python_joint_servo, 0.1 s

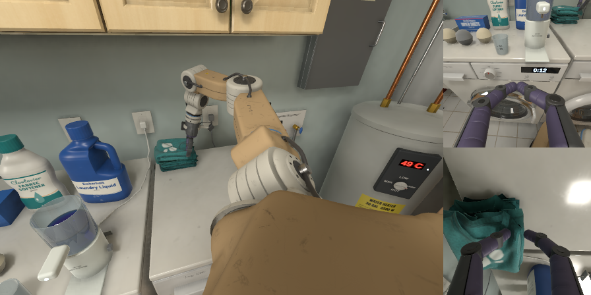R joints 133 75 -131 57 -82 16 -46, 353 -660 92, 23 4 -97, -44 90 -7, 20, tips 0 -18 146, 0 18 146. L joints 7 26 -28 138 -46 -43 142, 338 31 61, 54 -73 -41, -81 -59 0, 0, tips 0 7 145, 0 -7 146. Torso joints 458. Base. Head -75 32. Camera 47 -89 500, 23 -82 -52, -96 -27 0
right.servo_j([2.317, 1.302, -2.289, 0.992, -1.440, 0.278, -0.801])
right.gripper.move(0.020)
right.move_thumb(0.000, -0.018, 0.146)
right.move_index(0.000, 0.018, 0.146)
left.servo_j([0.124, 0.458, -0.485, 2.404, -0.810, -0.751, 2.474])
left.gripper.move(0.000)
left.move_thumb(0.000, 0.007, 0.145)
left.move_index(0.000, -0.007, 0.146)
torso.move(0.458)
base.move(0.000, 0.000, 0.000)
head.move(-1.302, 0.550)

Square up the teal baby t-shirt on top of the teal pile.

right.servo_j([2.329, 1.316, -2.281, 1.021, -1.447, 0.261, -0.785])
right.move_thumb(0.000, -0.019, 0.146)
right.move_index(0.000, 0.019, 0.147)
left.move_thumb(0.000, 0.004, 0.144)
left.move_index(0.000, -0.004, 0.144)
